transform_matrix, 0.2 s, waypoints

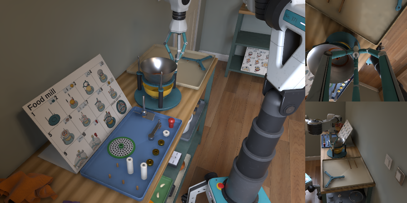R 322 -394 189, 0 0 -100, -85 53 0, 18, tips 0 -15 199, 14 8 199, -13 8 199. Base. Camera 574 624 717, -11 -79 -61, -99 13 1
matrix: -0.527 -0.850 -0.001 0.322 -0.850 0.527 0.000 -0.394 0.000 0.001 -1.000 0.189; gripper: 0.018; thumb: 0.000 -0.015 0.199; index: 0.014 0.008 0.199; middle: -0.013 0.008 0.199
base: 0.000 0.000 0.000

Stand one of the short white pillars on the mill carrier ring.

matrix: -0.527 -0.850 0.000 0.322 -0.850 0.527 0.000 -0.394 0.000 0.000 -1.000 0.188; gripper: 0.020; thumb: 0.000 -0.016 0.199; index: 0.014 0.007 0.199; middle: -0.014 0.009 0.199
